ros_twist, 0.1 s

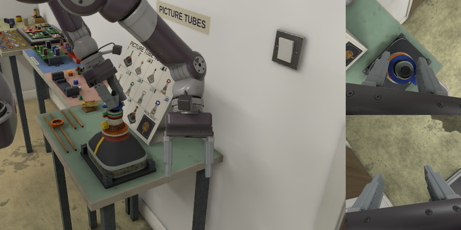R 405 -428 247, -31 -50 -81, -86 51 1, 74. L 443 -9 229, 30 -45 -84, -83 -56 0, 49. Base. Camera 33 -895 690, 51 73 -46, 83 -56 3

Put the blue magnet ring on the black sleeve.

right_twist: {linear: {x: 0.000, y: 0.000, z: 0.000}, angular: {x: 0.00, y: 0.00, z: 0.00}}
right_gripper: {position: 0.074}
left_twist: {linear: {x: -0.002, y: 0.010, z: 0.000}, angular: {x: -0.10, y: -0.01, z: 0.07}}
left_gripper: {position: 0.040}
cmd_vel: {linear: {x: 0.000, y: 0.000}, angular: {z: 0.00}}
